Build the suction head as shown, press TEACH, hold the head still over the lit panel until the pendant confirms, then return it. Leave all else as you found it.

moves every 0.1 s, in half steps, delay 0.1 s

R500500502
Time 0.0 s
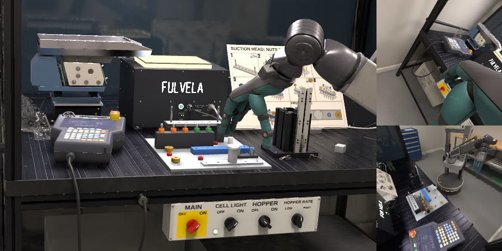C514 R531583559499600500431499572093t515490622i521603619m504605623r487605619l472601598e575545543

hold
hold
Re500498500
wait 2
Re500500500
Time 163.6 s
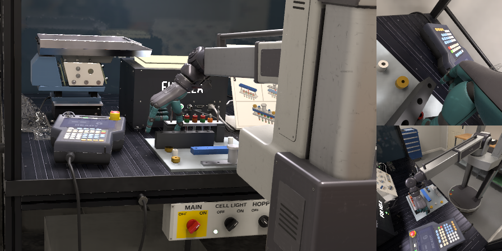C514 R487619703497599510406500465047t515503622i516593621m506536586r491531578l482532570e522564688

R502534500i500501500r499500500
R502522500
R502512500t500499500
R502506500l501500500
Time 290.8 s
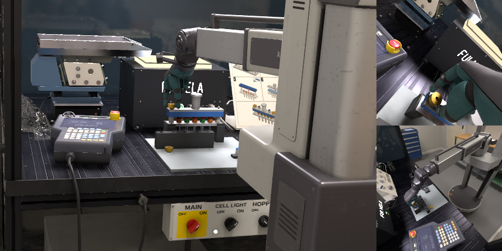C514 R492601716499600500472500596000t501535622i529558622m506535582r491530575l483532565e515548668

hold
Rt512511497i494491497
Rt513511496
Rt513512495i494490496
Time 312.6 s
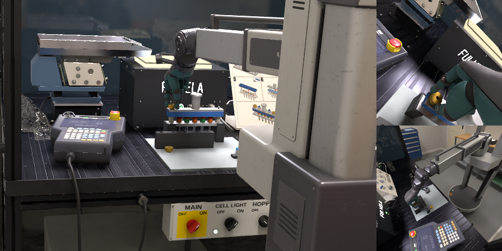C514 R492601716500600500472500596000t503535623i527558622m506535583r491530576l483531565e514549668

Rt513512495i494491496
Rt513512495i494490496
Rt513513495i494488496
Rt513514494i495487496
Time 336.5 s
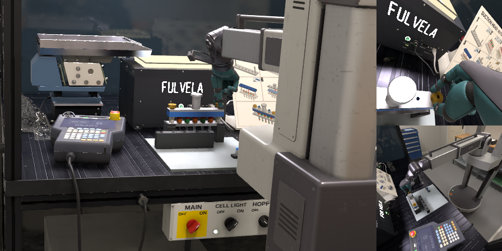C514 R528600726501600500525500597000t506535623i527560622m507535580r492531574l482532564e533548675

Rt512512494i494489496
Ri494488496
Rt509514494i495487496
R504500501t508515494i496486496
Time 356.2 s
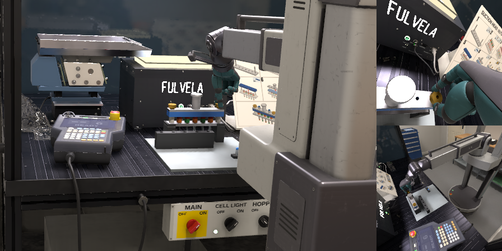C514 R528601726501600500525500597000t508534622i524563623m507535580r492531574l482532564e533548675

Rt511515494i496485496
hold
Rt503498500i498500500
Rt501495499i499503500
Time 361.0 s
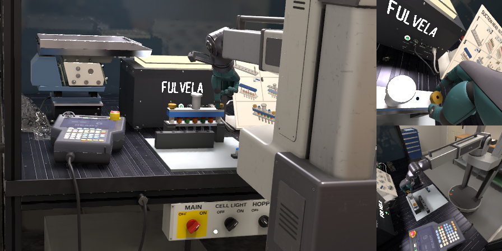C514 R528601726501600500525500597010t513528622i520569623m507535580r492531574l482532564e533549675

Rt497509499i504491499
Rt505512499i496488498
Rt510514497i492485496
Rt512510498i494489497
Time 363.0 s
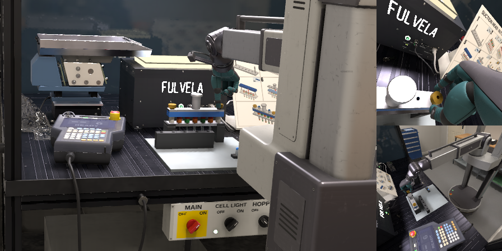C514 R528601726500600500525500597008t509528622i523568623m507535580r492531574l482532564e533549675

Rt502511499i499490499
Rt510514497i494486497
Rt511514496i493486496
Rt512510498i495490497
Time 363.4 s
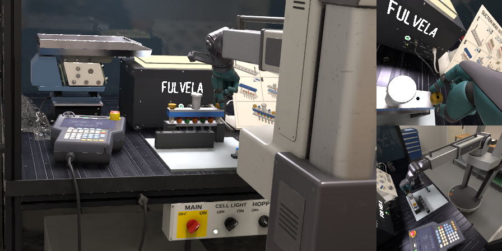C514 R528601726501600500525500597000t503536622i528559622m507535580r492531574l482532564e533549675

Rt512510497i495490497
Rt513510497i494490497
Rt513511495i494490496
Rt513512495i493489496
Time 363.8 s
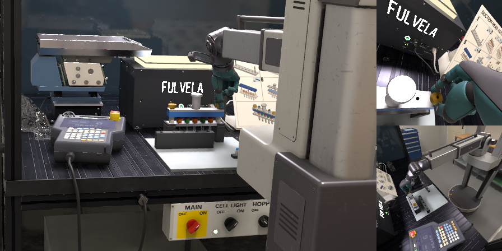C514 R528601726500600500525500597000t505535622i526560622m507535580r492531574l482532564e533549675

Rt513513494
Rt512514494i495486496
Rt510515494
hold
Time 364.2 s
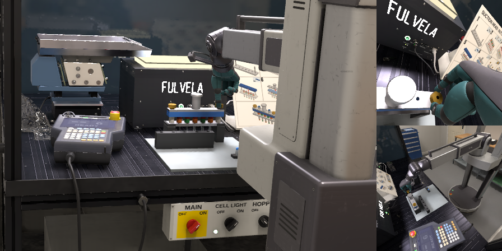C514 R528601726501600500525500597003t513532622i518565623m507535580r492531574l482532564e533549675

Rt503498500i499502500
Rt501495500i499504500
Rt499495500i500504500
Rt493497500i506502500
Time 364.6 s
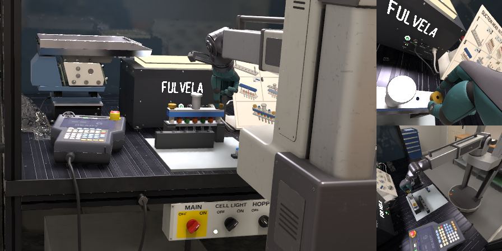C514 R528601726500600500525500597006t518530622i515568623m507535580r492531574l482532564e533549675

Rt487502500i512498500
Rt485506500i515494500
Rt489508500i510493500
Rt498510499i502491499
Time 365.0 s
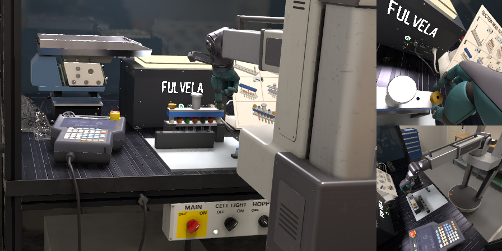C514 R528601726500600500525500597006t506530622i527567623m507535580r492531574l482532564e533549675

Rt507513498i495487497
Rt511514497i492485496
Rt512510498i494490497
Rt512510497
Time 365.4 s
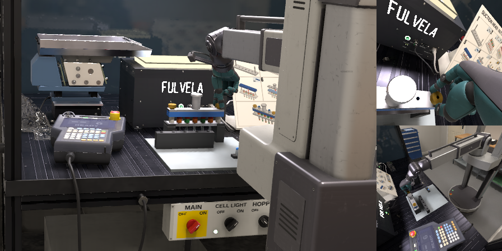C514 R528601726500600500525500597000t503536622i528559622m507536580r492531574l482532564e533549675

Rt513510496i495490497
Ri494489496
Rt512512495i494489496
Rt512514494i494488496
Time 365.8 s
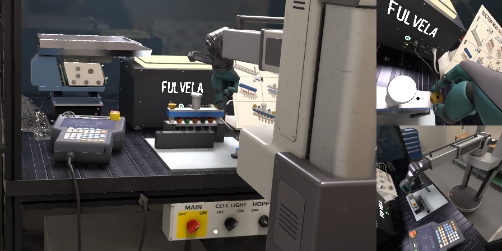C514 R528601726501600500525500597000t508534622i525561623m507535580r492531574l482532564e533549675

Rt511515494i495487496
Ri496486496
Rt507516493
R502500500t501499499i497501500
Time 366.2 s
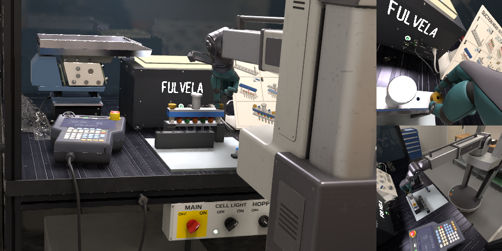C514 R528601726500600500525500597002t517532622i518565623m507535580r492531574l482532564e533549675

Rt500495499i499504500
Rt499494500i499504500
Rt494496500i503503500
Rt488500500i509500500
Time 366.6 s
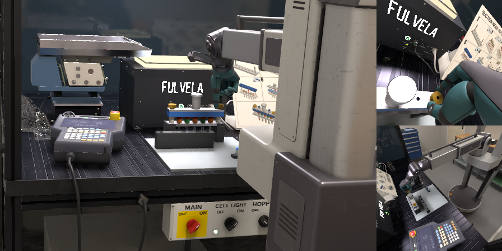C514 R528601726501600500525500597008t519529621i515568623m507535580r492531574l482532564e533549675

Rt484505500i514496500
Rt486507500i513493500
Rt495509500i506492500
Rt504512499i497488498
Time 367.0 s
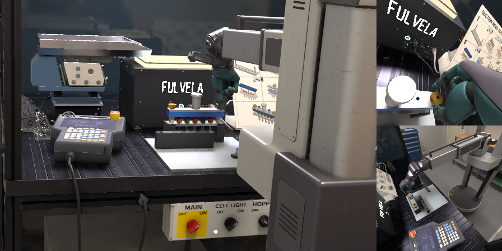C514 R528601726501600500525500597004t503531622i529566623m507535580r492531574l482532564e533549675

Rt511514497i493485496
Rt513511498i494489497
hold
Rt512510497i494490497
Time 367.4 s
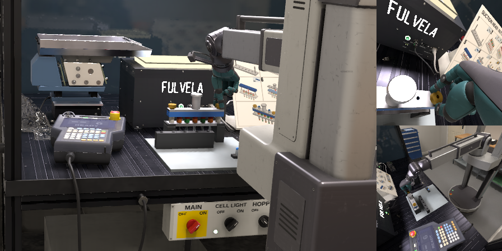C514 R528601726501600500525500597000t504536622i528559622m507535580r492531574l482532564e533549675

Rt511511496i494490497
Rt511512495i493489496
Rt511513494
Rt510514494i494487496
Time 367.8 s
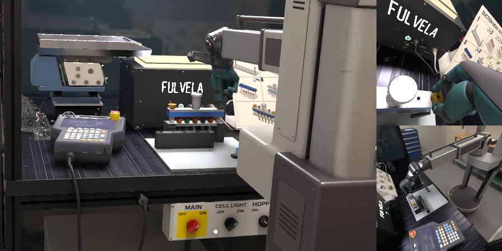C514 R528601726500600500525500597000t510534623i524562623m507535580r492531574l482532564e533549675

Rt509515493
hold
Rt500499500i497501500
Rt499495500i498503500
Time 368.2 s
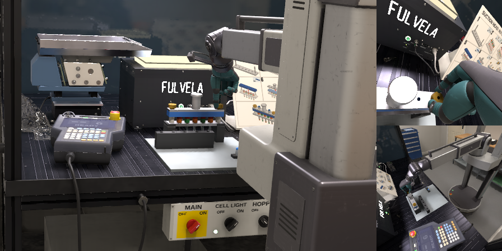C514 R528601727500600500525500597001t520534622i517565623m507535580r492531574l482532564e533549675

Rt498493500i498505500
Rt496495500i501503500
Rt491498500i507501500
Rt486503500i513497500
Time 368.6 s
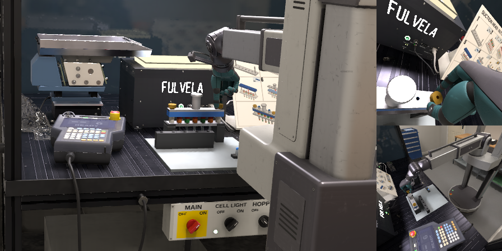C514 R528601726501600500525500597009t518528622i515569623m507535580r492531574l482532564e533549675

Rt485507500i514494500
Rt491508499i509493499
Rt500510499i500490499
Rt508513498i494486497
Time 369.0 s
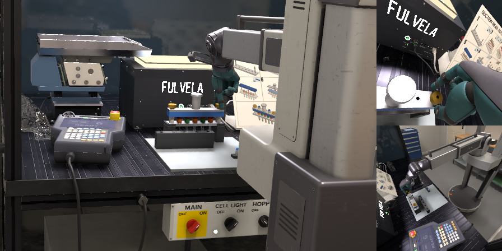C514 R528601726501600500525500597002t502533622i530564623m507535580r492531574l482532564e533549675

Rt511515497i493485496
Rt512510498i495490497
Rt512510497i495491497
Rt513511496i494490497
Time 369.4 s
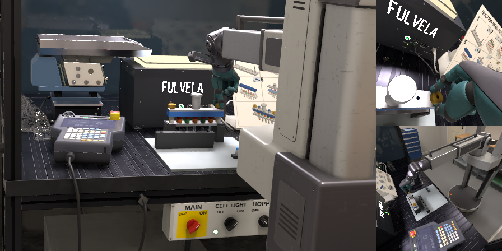C514 R528601726501600500525500597000t504536622i528558622m507535581r492531574l482532564e533549675

Ri493490496
Rt511512494
Rt510513494i494488496
Rt509514493i495487496
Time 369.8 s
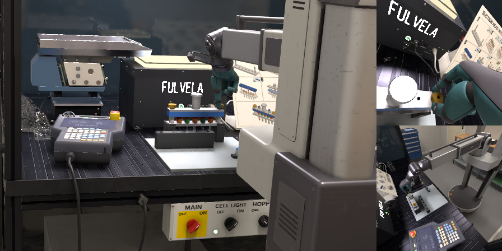C514 R528601726500600500525500597000t511534622i523562623m507535580r492531574l482532564e533549675

Rt507515494
Rt505515494
Rt500497500i498502500
Rt499494500i498505500
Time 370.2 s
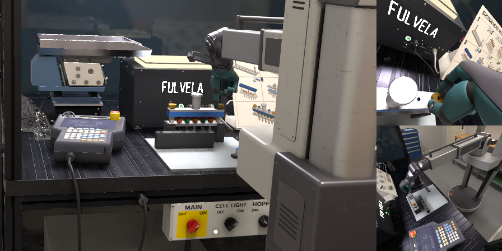C514 R528601727500600500525500597001t519534621i517564622m507535580r492531574l482532564e533549675

Rt497494500i498505500
Rt493496500i504503500
Rt487501500i511499500
Rt484505500i514495500
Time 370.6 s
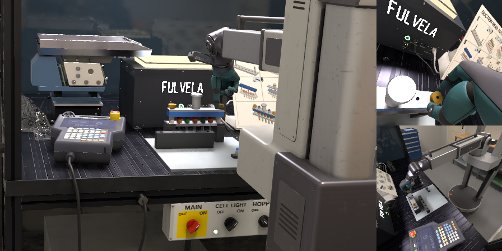C514 R528601726500600500525500597009t517528621i516569623m507535580r492531574l482532564e533549675

Rt488508500i511493500
Rt497509499i504492499
Rt506512499i497488498
Rt511514497i493485496
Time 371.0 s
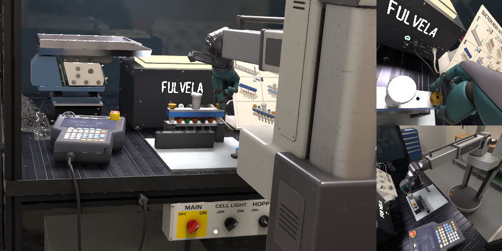C514 R528601726501600500525500597000t501534622i530562623m507535580r492531574l482532564e533549675

Rt512510498i494489497
Ri494490497
Rt512510497i494490497
Rt512511496i494490497
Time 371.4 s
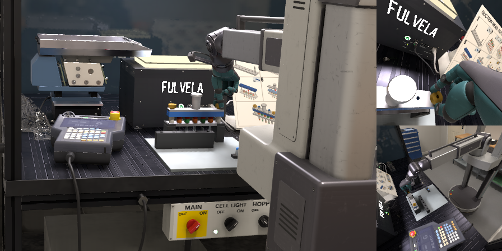C514 R528601726501600500525500597000t505536622i528559622m507535580r492531574l482532564e533549675

Rt513512495i494489496
R502502500i494488496
Rt511514494i494486496
Rt510515494
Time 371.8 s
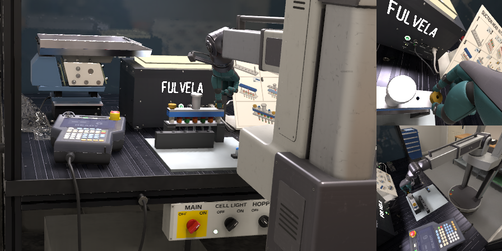C514 R528601726500600500525500597001t511533622i522564623m507535580r492531574l482532564e533549675

Ri498484496
Rt503499500i498500500
Rt501495500i498503500
Rt501494500i499504500
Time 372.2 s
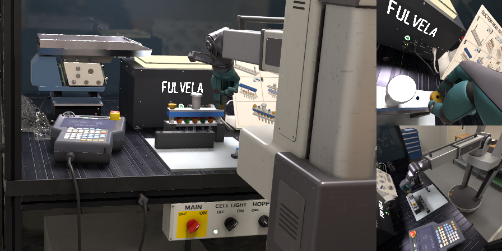C514 R528601726501600500525500597003t518533622i516566623m507535580r492531574l482532564e533549675

Rt497496500i502503500
Rt491499500i509500500
Rt485504499i514496499
Rt485507499i514493499
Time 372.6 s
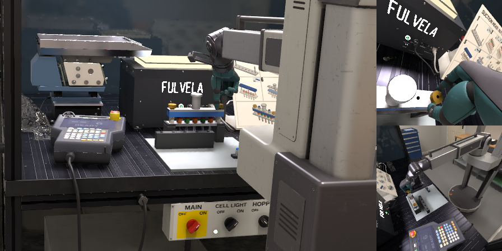C514 R528601726501600500525500597010t515528622i518570623m507535580r492531574l482532564e533549675

Rt492508499i507493499
Rt502511499i499490499
Rt509514498i493486497
Rt511514497i493486496
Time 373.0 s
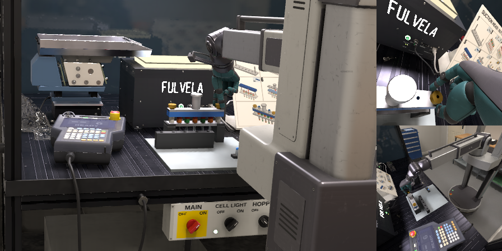C514 R528601726501600500525500597000t502536621i530561622m507535580r492531574l482532564e533549675

Rt512509498i494489497
hold
Rt513510497i494489497
Rt513510496i494489496
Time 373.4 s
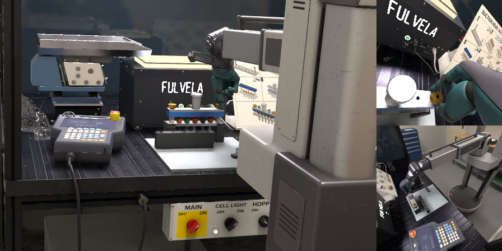C514 R528601726501600500525500597000t505536622i527560622m507536580r492531574l482532564e533549675

Rt513511495i493489496
Rt513513494i493487496
Rt512514494
hold
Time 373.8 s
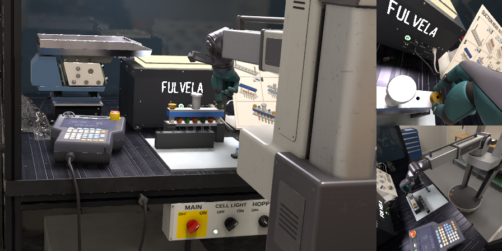C514 R528601726500600500525500597002t510533622i521564623m507535580r492531574l482532564e533549675

Rt508515494i500484496
Rt503497500i498501500
Rt502495500i498504500
Rt500495500i500504500
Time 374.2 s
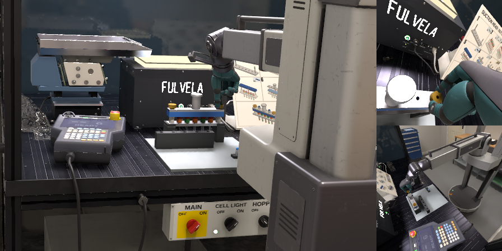C514 R528601726501600500525500597004t517532622i516566623m507535580r492531574l482532564e533549675

Rt494497500i506502500
Rt487502500i512498500
Rt484506500i514494500
Rt489508499i510493499
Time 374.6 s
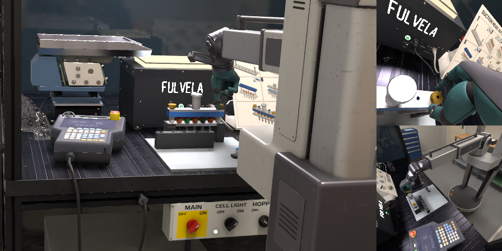C514 R528601726500600500525500597009t512528622i521569623m507535580r492531574l482532564e533549675

Rt498510499i502491499
Rt507513498i495487497
Rt511514497i493485496
Rt512510498i494489497
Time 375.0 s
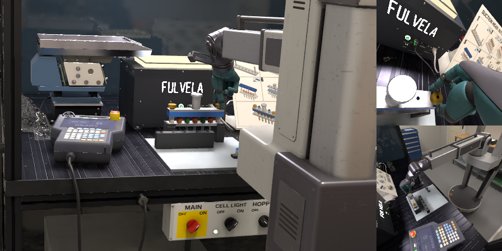C514 R528601726501600500525500597000t502537622i529560622m507535581r492531574l482532564e533549675

hold
Rt512510497i493490497
Rt513511496
Rt513511495i493488496
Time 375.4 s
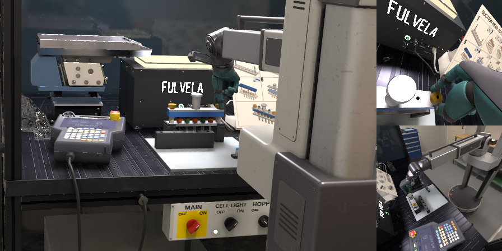C514 R528601726501600500525500597000t505536622i527561623m507536580r492531574l482532564e533549675

Rt513513494
Rt513514494i495486496
hold
Ri498484496
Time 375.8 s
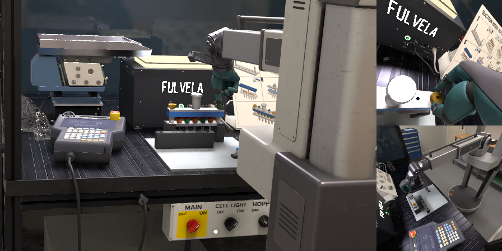C514 R528601726500600500525500597002t512533622i520565623m507535580r492531574l482532564e533549675

Rt503499500i497500500
Rt501495500i498503500
Ri499504500
Rt496496500i503503500
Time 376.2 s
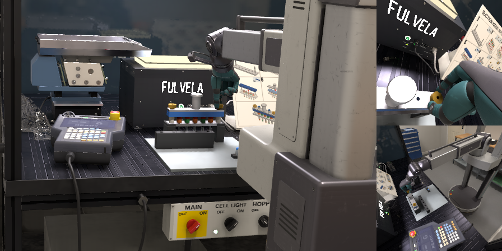C514 R528601726500600500525500597006t518531622i515567623m507535580r492531574l482532564e533549675

Rt489500500i510500500
Rt484504499i514496499
Rt486507499i513493499
Rt494509499i505492499
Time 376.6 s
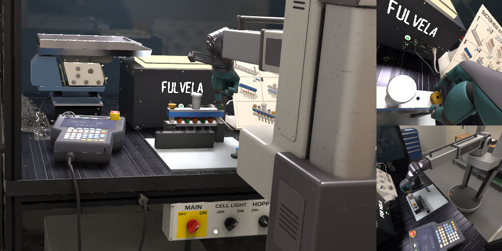C514 R528601726501600500525500597008t508529622i524568623m507535580r492531574l482532564e533549675

Rt504512499i497489498
Rt510514498i493485497
Rt513510498i494489497
hold
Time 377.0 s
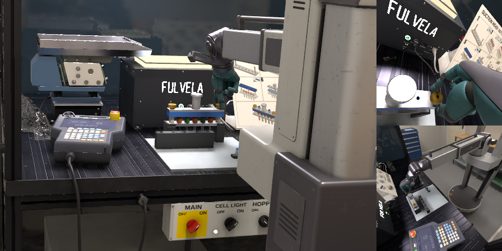C514 R528601726500600500525500597000t503536622i528559622m507535581r492531574l482532564e533549675

Rt512510497i494490497
Rt511511496
Rt512512495i494490496
Rt512513494i494488496
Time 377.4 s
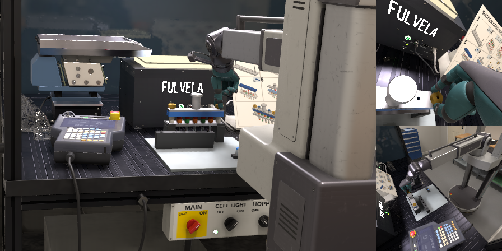C514 R528601726501600500525500597000t507534622i526561623m507535580r492531574l482532564e533549675

Rt512514494i494487496
Ri495486496
Rt508515494
Rt503499500i497501500
